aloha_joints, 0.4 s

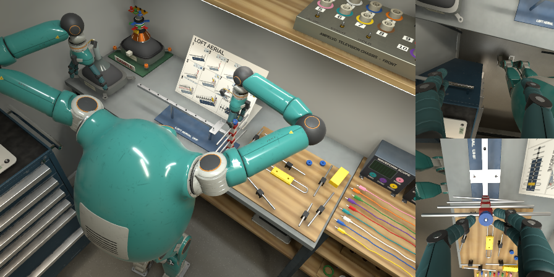R joints 102 67 -74 116 103 -88 77, 409 -163 214, 0 1 -100, 100 -9 0, 31, tips 0 -25 145, 12 24 146, -12 24 147. L joints 93 130 -51 135 -50 100 -55, 215 377 334, 0 0 -100, 0 -100 0, 126, tips 0 75 145, 12 -74 147, -12 -74 147. Torso joints 466. Base. Camera -432 -409 1186, 57 24 -78, 46 -89 6
[1.631, 2.271, -0.887, 2.360, -0.873, 1.739, -0.959, 1.00, 0.000, 0.075, 0.145, 0.012, -0.074, 0.147, -0.012, -0.074, 0.147, 1.784, 1.175, -1.292, 2.033, 1.798, -1.537, 1.338, 0.25, 0.000, -0.025, 0.145, 0.012, 0.024, 0.146, -0.012, 0.024, 0.147, 0.466, 0.000, 0.000, 0.000]

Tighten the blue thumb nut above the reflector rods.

[1.627, 2.268, -0.892, 2.361, -0.877, 1.735, -0.959, 1.00, 0.000, 0.075, 0.145, 0.012, -0.074, 0.147, -0.012, -0.074, 0.147, 1.733, 1.164, -1.237, 2.026, 1.781, -1.573, 0.448, 0.25, 0.000, -0.024, 0.145, 0.012, 0.024, 0.146, -0.012, 0.024, 0.147, 0.467, 0.000, 0.000, 0.000]
